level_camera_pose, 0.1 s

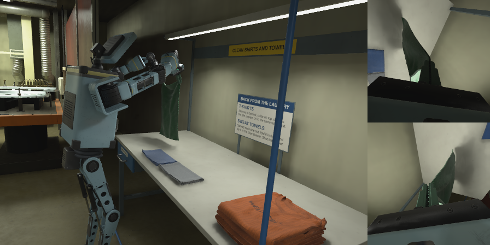R -26 77 1946, 28 87 40, -70 47 -53, 3. L -175 76 2145, 50 86 12, 70 -48 53, 2. Base. Camera 1404, 1 20 98, 100 -6 0
R493519737528587540430547447003 L456519786550586512570452553002 B500500500

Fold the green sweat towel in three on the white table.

R494519736528587540430548447006 L457519786550586512570452553000
